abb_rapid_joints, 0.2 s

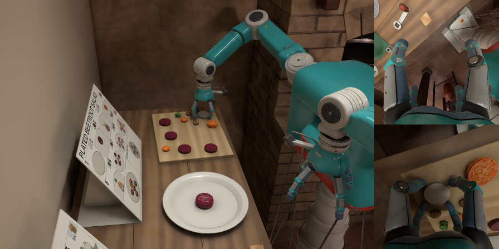R joints 67 105 -87 115 96 -62 0, 340 -505 32, -1 0 -100, 92 39 0, 62, tips 0 -37 123, 38 0 123, 0 38 124, -38 0 123. L joints 105 87 -65 131 -55 98 -19, 298 274 277, 0 0 -100, 0 -100 0, 126, tips 0 73 123, 73 0 123, 0 -73 123, -73 0 123. Torso joints 376. Base. Camera 730 781 835, -20 -82 -54, -97 24 0
T_ROB_R: MoveAbsJ [66.5,104.6,-86.6,114.8,95.9,-62.2,0.2], vmax, fine, tool0;
T_ROB_R: g_MoveTo 61.6;
T_ROB_R: Set_thumb [0.0,-37.1,123.3];
T_ROB_R: Set_index [37.6,0.0,123.2];
T_ROB_R: Set_middle [0.0,37.9,123.5];
T_ROB_R: Set_ring [-37.5,0.0,123.2];
T_ROB_L: MoveAbsJ [104.7,87.3,-64.6,131.0,-54.9,97.6,-19.3], vmax, fine, tool0;
T_ROB_L: g_MoveTo 126.1;
T_ROB_L: Set_thumb [0.0,72.7,123.1];
T_ROB_L: Set_index [72.8,0.0,123.1];
T_ROB_L: Set_middle [0.0,-72.8,123.1];
T_ROB_L: Set_ring [-72.8,0.0,123.1];
Set_torso [376.0];
Set_base [0.0,0.0,0.0];

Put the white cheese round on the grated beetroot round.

T_ROB_R: MoveAbsJ [66.1,104.2,-86.8,114.7,95.5,-61.7,0.3], vmax, fine, tool0;
T_ROB_R: g_MoveTo 52.8;
T_ROB_R: Set_thumb [0.0,-32.1,123.3];
T_ROB_R: Set_index [32.5,0.0,123.2];
T_ROB_R: Set_middle [0.0,31.9,123.5];
T_ROB_R: Set_ring [-32.5,0.0,123.2];
Set_base [-0.2,0.0,0.0];
